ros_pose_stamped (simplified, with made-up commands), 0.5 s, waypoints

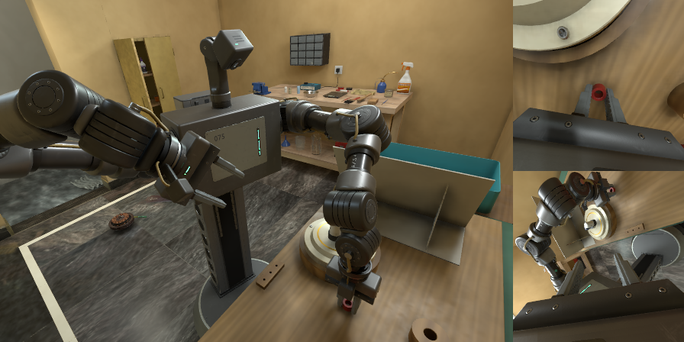R 411 -187 382, 0 71 -71, 0 -71 -71, 56. L 575 13 33, 0 0 -100, 96 28 0, 24. Base. Camera 783 -356 634, -74 47 -48, 57 82 -7
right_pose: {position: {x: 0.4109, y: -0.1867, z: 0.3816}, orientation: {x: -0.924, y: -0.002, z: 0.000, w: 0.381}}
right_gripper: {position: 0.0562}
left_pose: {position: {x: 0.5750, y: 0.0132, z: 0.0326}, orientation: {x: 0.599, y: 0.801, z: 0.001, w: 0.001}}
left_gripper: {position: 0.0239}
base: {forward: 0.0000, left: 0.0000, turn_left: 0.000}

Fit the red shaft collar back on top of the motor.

right_pose: {position: {x: 0.4105, y: -0.1865, z: 0.3816}, orientation: {x: -0.925, y: -0.002, z: 0.000, w: 0.381}}
left_pose: {position: {x: 0.5569, y: 0.0286, z: 0.1732}, orientation: {x: 0.599, y: 0.801, z: 0.001, w: 0.001}}
left_gripper: {position: 0.0002}
